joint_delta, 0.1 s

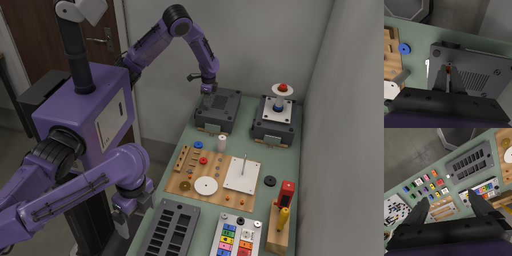R joints 159 79 48 123 64 134 -170, 369 -329 374, 0 0 -100, 29 96 0, 94. L joints 141 13 -42 115 43 -38 -60, 345 511 138, 0 0 -100, -1 100 0, 13. Torso joints 781. Base. Camera 628 -732 1092, -21 72 -66, 96 29 1

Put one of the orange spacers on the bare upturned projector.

R501500500500499501499500 L497505496494500500496487 B500500500
